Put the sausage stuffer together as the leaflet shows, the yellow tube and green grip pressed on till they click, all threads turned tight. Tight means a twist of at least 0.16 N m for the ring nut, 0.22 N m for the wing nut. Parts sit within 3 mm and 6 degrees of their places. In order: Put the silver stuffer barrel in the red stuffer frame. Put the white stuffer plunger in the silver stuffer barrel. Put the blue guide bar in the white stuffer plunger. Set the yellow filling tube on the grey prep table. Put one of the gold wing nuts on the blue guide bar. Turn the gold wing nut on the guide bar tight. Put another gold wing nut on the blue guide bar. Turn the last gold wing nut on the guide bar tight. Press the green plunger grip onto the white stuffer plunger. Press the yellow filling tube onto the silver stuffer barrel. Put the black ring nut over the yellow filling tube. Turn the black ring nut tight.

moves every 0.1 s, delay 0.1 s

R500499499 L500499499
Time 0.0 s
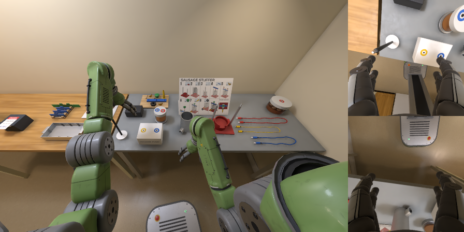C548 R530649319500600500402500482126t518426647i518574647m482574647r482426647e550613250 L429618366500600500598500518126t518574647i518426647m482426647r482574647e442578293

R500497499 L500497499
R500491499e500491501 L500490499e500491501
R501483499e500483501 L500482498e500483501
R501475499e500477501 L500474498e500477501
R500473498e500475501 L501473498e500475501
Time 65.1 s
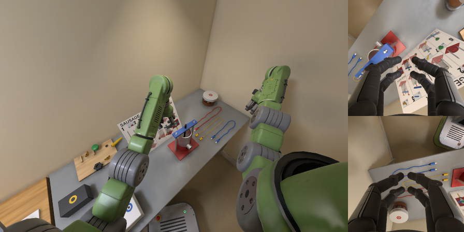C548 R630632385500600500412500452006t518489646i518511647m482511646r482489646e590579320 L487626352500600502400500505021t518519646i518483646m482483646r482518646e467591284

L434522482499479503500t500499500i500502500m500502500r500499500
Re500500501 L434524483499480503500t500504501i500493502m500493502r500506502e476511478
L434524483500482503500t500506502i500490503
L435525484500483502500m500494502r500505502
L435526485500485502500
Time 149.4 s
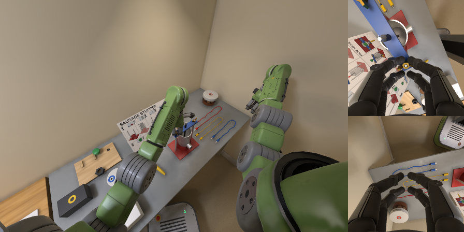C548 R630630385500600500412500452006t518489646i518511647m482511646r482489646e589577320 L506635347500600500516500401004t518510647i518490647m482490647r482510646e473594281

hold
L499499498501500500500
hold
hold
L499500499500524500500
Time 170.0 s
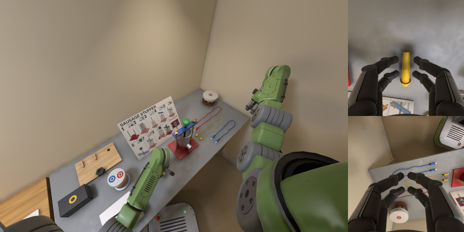C548 R630631385500600500412500452006t518489646i518511647m482511646r482489646e589578320 L482695312493600505440500420031t519523647i518476646m482477647r482523647e453633239

Lt500495500m500505500r500495500
Lt500495500i500504500m500505500r500495500
Lt500495500i500504500m500505500r500495500
Lt500495500i500504500m500505500r500495500
Lt500495500i500504501m500501500r500499500
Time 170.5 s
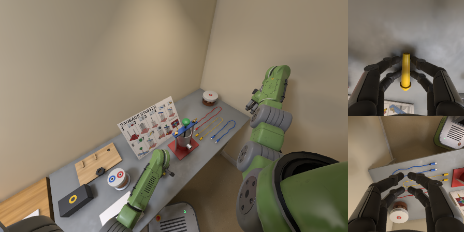C548 R630631385500600500412500452006t518489646i518511647m482511646r482489646e589578320 L482697312493600505440500420018t519516647i518481646m482483647r482517647e453634239

Lt500500499i500504500r500500499
Lt500501499i500502500
Lt500493498i500508497m500512496r500489497
Lt500486495i500516493m500520492r500481493
Lt500482492i500522489m500525488r500475489
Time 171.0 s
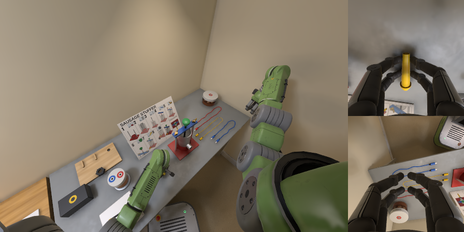C548 R630631385500600500412500452006t518489646i518511647m482511646r482489646e589578320 L482697312493600505440500420013t519514646i518485647m482484647r482517646e453634239

Lm500525488
Lt500484493
Lt500485493
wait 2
R489504496499499501500 L499490499
R479510493499499502500 L501481499
R472514491498499502500 L506475500500501500500
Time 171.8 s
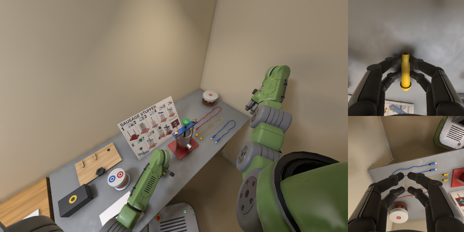C548 R629632385499600500413499451006t518489646i518511647m482511646r482489646e589578320 L482695312493600505440500420010t519512646i518486646m482485647r482515646e452633239

R469516490498498503500 L513473500500502500500
R463521488497498504500 L527472501499504499500
R456526486496498504500 L541473503498505499500
R452528485496498505500 L553476505497508498500
R452529485496497505500 L560480505497511498500
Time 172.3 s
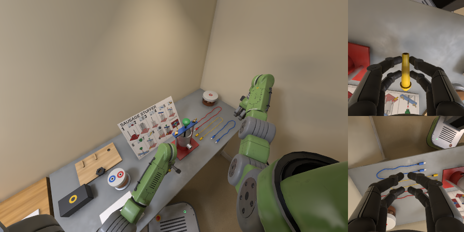C548 R611643380494600495414492449006t518489646i518511647m482511646r482489646e580590315 L494682313494600505436500423010t519512646i518486646m482485647r482515646e457630245

R452529485496497505500 L564485506498512498500
R453528486497498505500 L565491508498512498500
R454527486497498505500 L563498511498510497500
R455527486496497505500 L559503514499507497500
R456527486496498505500 L549506515500504497500
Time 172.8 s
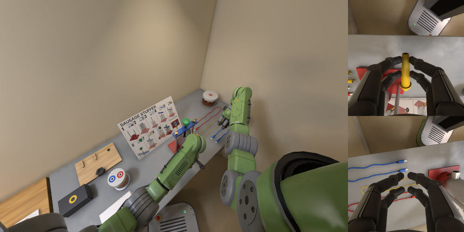C548 R585658373486598489418482446006t518489646i518511647m482511646r482489646e568603307 L527676317497600501422498437010t519512646i518486646m482485647r482515646e476624262

R499499499500500500500 L499499499500500500500
hold
hold
hold
hold
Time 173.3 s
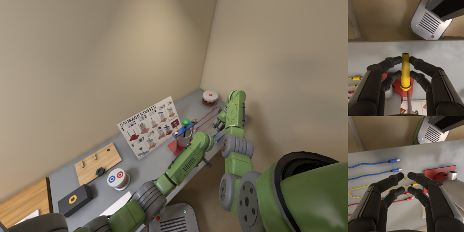C548 R580661371484598487419480445006t518489646i518511647m482511646r482489646e566606306 L534676319497600500421498439010t519512646i518486646m482485647r482515646e480622264

hold
hold
R498499498 L497500499 B500499500
R496498498 L496499498 B500497500
R495498498 L495499498 B499496500
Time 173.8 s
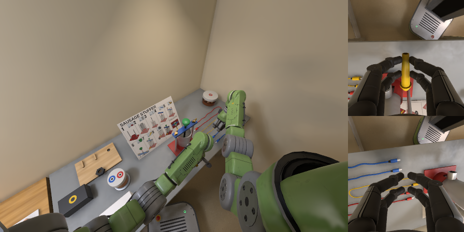C548 R580661371484598487419480445006t518489646i518511647m482511646r482489646e566606306 L533676319497600500421498439010t519512646i518486646m482485647r482515646e480623264

R495499498 L495499498 B499495500
R494499498 L494500499 B499494500
R493499498 L493499499 B499493501
R491499499 L491499499 B499492501
R490499498 L490499498 B499491501
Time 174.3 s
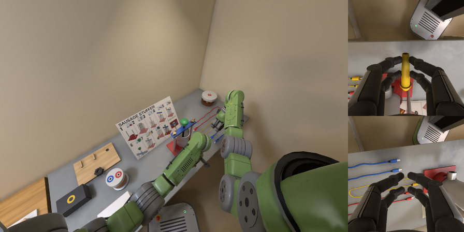C548 R578661371484598487419480445006t518489646i518511647m482511646r482489646e565606306 L531676319497600500421498439010t519512646i518486646m482485647r482515646e479623264

R489499498 L489500498 B498490500
R488499498 L488500498 B498489500
R488498497 L487499499 B498488500
R487499497 L487499498 B498487501
R486499498 L486499499 B498486501
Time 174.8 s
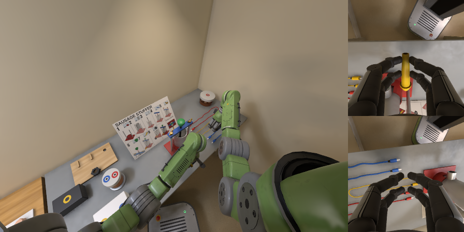C548 R572661371484598487419480445006t518489646i518511647m482511646r482489646e562607305 L525676319497600500421498439010t519512646i518486646m482485647r482515646e475624262

R486499499 L485500499 B498485501
R485499498 L485500498 B498485501
R484500498500501500500 L484500498500501500500 B497485501
R484499497 L483499498 B497484500
R483498497 L483499498 B497483500
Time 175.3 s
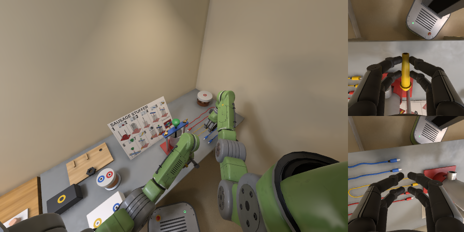C548 R565661371485598487418480446006t518489646i518511647m482511646r482489646e559609303 L517676318497600500421498439010t519512646i518486646m482485647r482515646e470626259

R483499497 L483499498 B498483501
R484499499 L483500498 B498483501
R483499499 L483499499 B498483501
R482499498 L482500499 B497483501
R482499497 L483500498 B497483501
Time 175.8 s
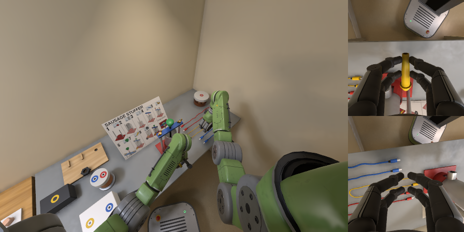C548 R556661371484598487418480446006t518489646i518511647m482511646r482489646e555610302 L509676318497600500420498440010t519512646i518486646m482485647r482515646e466627256

R483499497 L483499498 B497483501
R483498498 L483499497 B497483501
R484499498 L483499499 B497483501
R484499498 L483500499 B498484500
R484499498 L484500499 B498484500
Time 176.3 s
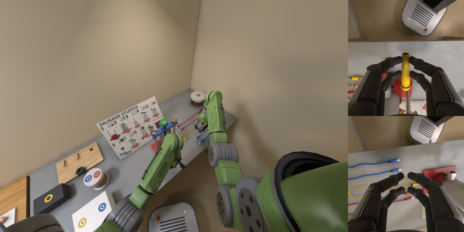C548 R548661370485598488418480446006t518489646i518511647m482511646r482489646e552611302 L500676318497600500420498440010t519512646i518486646m482485647r482515646e462627253

R484499499 L485500499 B498485501
R485499498 L485500498 B498485501
R486499497 L485499498500501500500e495497495 B498486501
R487499497500501500500 L486499498e496497496 B498487500
R488499498 L488499498e496499496 B498488501
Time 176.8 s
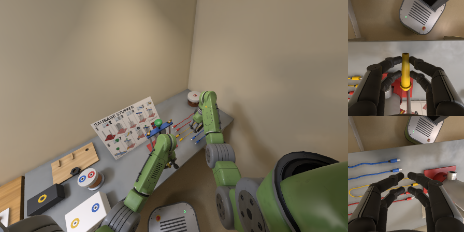C548 R540661370484598487418480446006t518489646i518511647m482511646r482489646e549612301 L492676318497600500420498440010t519512646i518486646m482485647r482515646e459627250

R488500498 L488500498e497500497 B498488500
R489499499 L489500499e497500497 B498489501
R490499499 L490500499e498500498 B498490500
R491499499 L491499499e498500498 B499492500
R492499498 L492499499e498500498 B499493500
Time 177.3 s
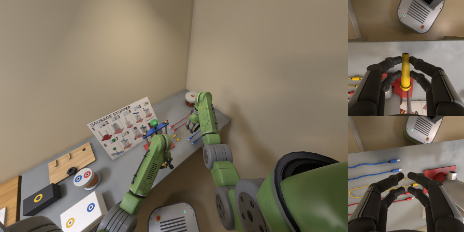C548 R534662370484598487418480447006t518489646i518511647m482511646r482489646e547613301 L486677318497600500420498440010t519512646i518486646m482485647r482515646e457627248

R493499498 L493499499e499500499 B499494501
R494499498 L494500499e499500499 B499494501
R496499498 L495499498e499499499 B499496500
R497499499 L497499499e500499500 B499497500
hold
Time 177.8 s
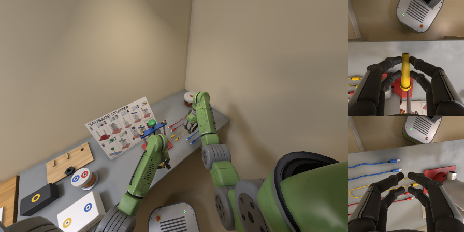C548 R531662369484598488418480447006t518489646i518511647m482511646r482489646e546613301 L483677318497600500420498440010t519512646i518486646m482485647r482515646e456627247

hold
hold
R492503497500500501500 L504500500501500498500
R485507495499499502500 L510501502503501496500
R478513492498499502500 L516502504505501493500t500485494i500522489
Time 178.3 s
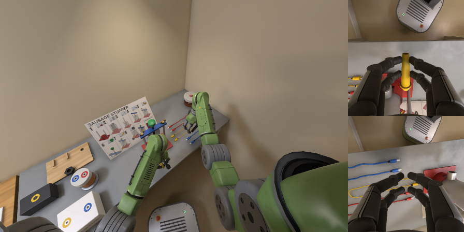C548 R530662369484598487418479447006t518489646i518511647m482511646r482489646e545614301 L484677318498600501420499440010t519512646i518486646m482485647r482515646e456628247

R471516491498499503500 L520504506505501491500
R464521490498498504500 L520505508505501491500
R460525489498498505500 L517505510506501491500
R459526488498498505500 L510505511505501493500
R461526488498498505500 L502504512503501495500
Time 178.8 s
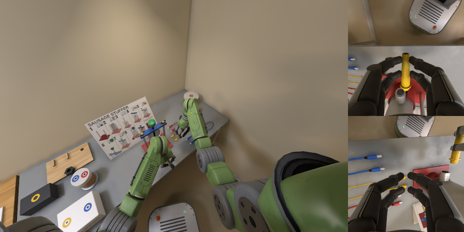C548 R513672365478596483421472445006t518489646i518511647m482511646r482489646e540620300 L493679322513599509420516443010t519512646i518486646m482485647r482515646e456631246

R465526490498499505500 L496503511
R470527491499499504500 L494503509
R479526493499499503500 L495502505
R488524495
R495519498
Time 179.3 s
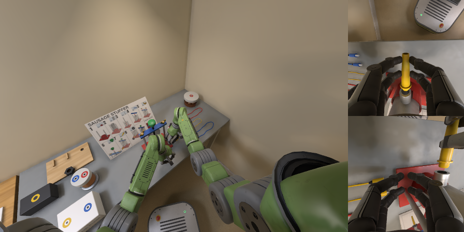C548 R496687360473594478425465444006t518489646i518511647m482511646r482489646e535624300 L493681328517598512420521444010t519512646i518486646m482485647r482515646e456632249

R499515498
R501511498
R500509499
R500507500
R500509499
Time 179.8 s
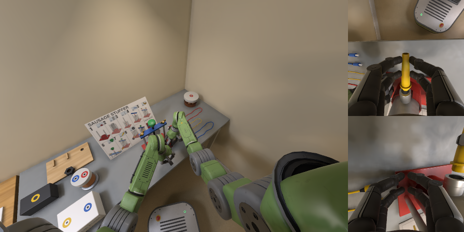C548 R495694360472593478425465444004t518491645i518511647m482511646r482490646e535625301 L493681328517598512420521444010t519512646i518486646m482485647r482515646e456632249

Rt500496503r500497502
R499507497t500494504
Rt500492504r500494503
Rt500490504r500492503
Rt500489505r500491504
Rt500488505r500491504
Rt499487505r500490504 Lt500478488i500531482m500533482r500468483
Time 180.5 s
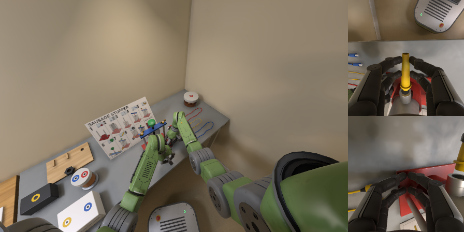C548 R495695362472594479425465444001t519494644i518511647m482511646r482493645e534625302 L493681328517598512420521444010t519512646i518486646m482485647r482515646e456632250

Rt499486505r500490504 L500500502t500477488i500533481m500535481r500466482
Rt499486505r500489504 L499500503t500477487m500535480r500466481
R500508497t499485506r500489504 L497500504500499499500i500533480
Rt499485506r500489504 L496500504
Rt499484506r500488504 L496500505
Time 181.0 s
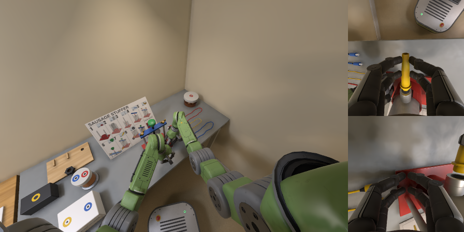C548 R494695362472594479425465444003t519493645i518511647m482511646r482491645e534625302 L492681330517598512420521443010t519511646i518486646m482485647r482515646e456632251

Rt499483506 L496500505
L497500505
Rt499483506r500488505 L497500505
Rt499482506 L497500505
Rr500487505 L496500505
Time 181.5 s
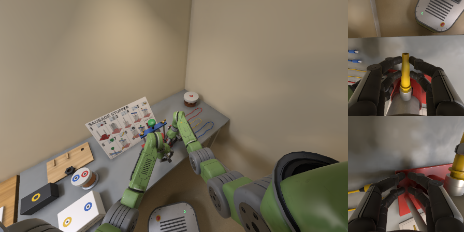C548 R494694362472594479425465444004t519492646i518511647m482511646r482490646e534625302 L491681332518598512421521443010t519511646i518486646m482485647r482514646e456632252

R501510498500500500500t499482505 L495500506
Rt499482505 L494500507500500501500
Rt499482505r500488504 L494500508
L495500508
L495500508
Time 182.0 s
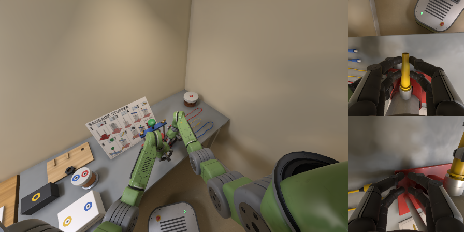C548 R494694362471593479425465444005t519490646i518511647m482511646r482489647e534625303 L490681334518598511420521443010t519511646i518486646m482485647r482514646e456632255

Rr500488503 L494500509
L493500510
Rr500488503 L493500510i500532482
L492500511
Rt500483505 L492500512
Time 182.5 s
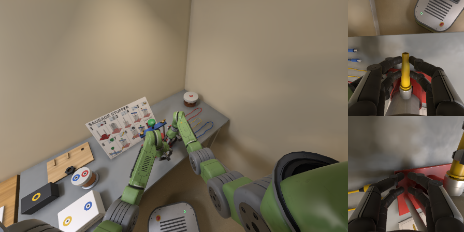C548 R494694362471593479425464444005t518490646i518511647m482511646r482488647e534625303 L489681334518598511420521443010t519511646i518486646m482485647r482514646e456632256

L491500513
Rt500484505
R498502503r500490503 L498501503500500500500
R498502503500500500500 L500501501500500500500
hold
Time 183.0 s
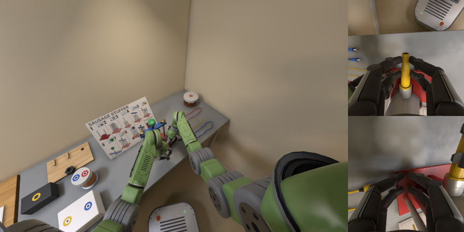C548 R493694362471593479425464444007t518488647i518511647m482511646r482486647e534625303 L489681335518598511420521444010t519511646i518486646m482485647r482514646e456632256

Rt500490503r500495502
Rt500491502r500497501
Rt500492502r500498501
R502503499t500493502r500499501 L499500502501499500500t500483492i500524489m500526488r500475488
R503495498r500500501 L499499501t500495498i500507497m500508497r500492497
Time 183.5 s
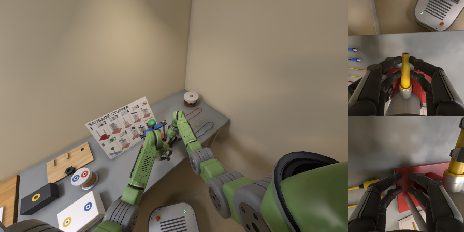C548 R493693362471594480425465444010t519485648i518511647m482511646r482484648e534625302 L489681334518598511420521443010t519511646i518486646m482485646r482514646e457632254

R504485498t500495501r500501500 L498498501t500501500i500499500m500499500r500501500
R506473500t499500500r500504499 Lt500501500i500499500m500499500r500501500
R510465502t500504498i500503500m500504501r500501498 Lt500502500i500499500m500499500r500501500
R519464509t500499498i500509500m500510500r500495498 Lt500502500i500499500m500499500r500502500
R528466517t500492498i500514500m500515500r500488499 L499497499t500507500i500494500m500495500r500506500
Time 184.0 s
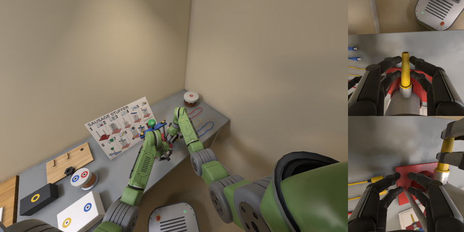C548 R496683362471594480425465444014t518482649i518512647m482511646r482486648e536624300 L489681333518598511421521443015t519514647i518483646m482482647r482517647e456632253

R535469527t500486499i500517500m500517500r500484500 L500489498t500512500i500488500m500489500r500512500
R536474533t500484499i500518500m500518500r500482500 L500481498t500511500i500490500m500491500r500509500
R528480536t500488500i500514500m500514500r500486500 L499477499i500494500
R518486533 L495478498501500499500
R508491526 L486484495503499496500
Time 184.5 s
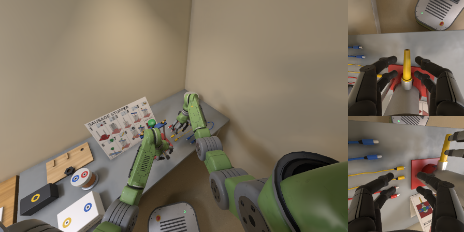C548 R513669376471593479425464444053t518465647i518534647m482534647r482466647e541613312 L488674333518598512421521443038t519527647i518473646m482472647r482527647e457630253

R502494517 L476493492504497493500t499503500i500497500m500497499r500503500
R499496507 L466502489506496490500t499506500i500494500m500495499r500506500
R499498501 L459508487507495489500i500495500
L456510488506495490500t500503500
Re500498501 L456510491504496491500e498509484
